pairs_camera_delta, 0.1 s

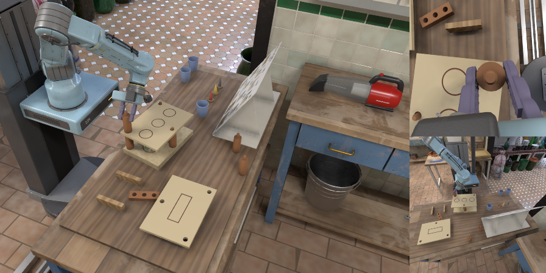R -268 -67 1320, -20 98 2, -96 -21 17, 29. Base. Camera 1049, 4 -73 -68

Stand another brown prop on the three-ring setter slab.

rotation rx=+0.0 ry=+0.0 rz=+0.0 grip=+13 | base forward=+0 left=+0 turn_left=+0.0
